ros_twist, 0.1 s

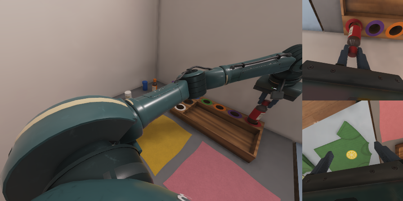R 320 -267 261, 0 0 -100, 0 100 0, 110. L 683 85 161, 39 -4 -92, 5 100 -2, 22. Base. Camera 78 73 422, 45 68 -58, 83 -56 0

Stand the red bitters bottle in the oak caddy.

right_twist: {linear: {x: 0.000, y: 0.000, z: 0.000}, angular: {x: 0.00, y: 0.00, z: 0.00}}
right_gripper: {position: 0.110}
left_twist: {linear: {x: 0.036, y: -0.020, z: -0.033}, angular: {x: 0.00, y: 0.00, z: 0.00}}
left_gripper: {position: 0.016}
cmd_vel: {linear: {x: 0.000, y: 0.000}, angular: {z: 0.00}}
